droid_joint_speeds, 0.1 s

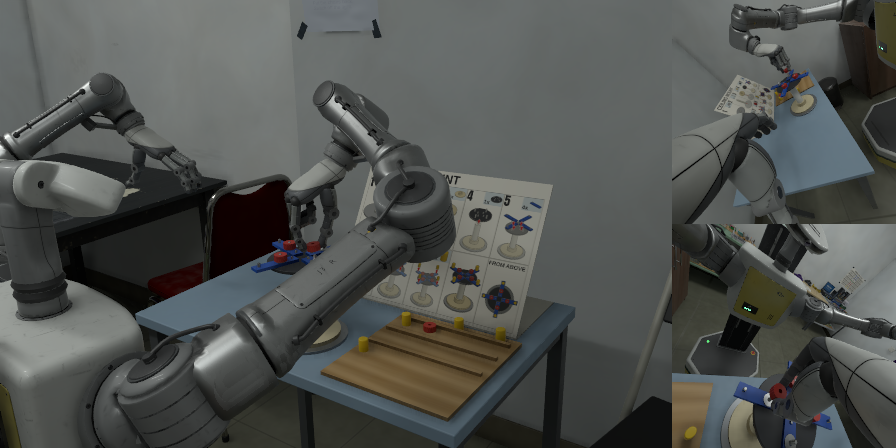R joints 107 40 -65 79 148 -101 -77, 536 -8 206, 0 2 -100, -89 45 1, 8, tips 16 34 134, 16 70 136, 7 48 70, -11 45 62. L joints 81 99 -47 95 136 -91 -39, 509 448 235, 0 0 -100, -36 93 0, 104, tips 6 35 118, 25 -136 118, 7 -137 118, -12 -138 114. Torso joints 474. Base. Camera -252 -830 611, 68 66 -31, 68 -73 -5

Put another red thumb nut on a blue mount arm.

[-0.10, 0.02, 0.08, -0.04, 0.09, 0.03, -0.07, 1.00, 0.000, 0.000, 0.000, 0.000, 0.000, 0.000, 0.000, 0.000, 0.000, 0.000, 0.000, 0.000, -0.01, 0.01, 0.00, 0.00, 0.01, 0.00, -0.01, 0.00, 0.000, 0.000, 0.000, 0.000, 0.000, 0.000, 0.000, 0.000, 0.000, 0.000, 0.000, 0.000, 0.001, 0.000, 0.000, 0.00]
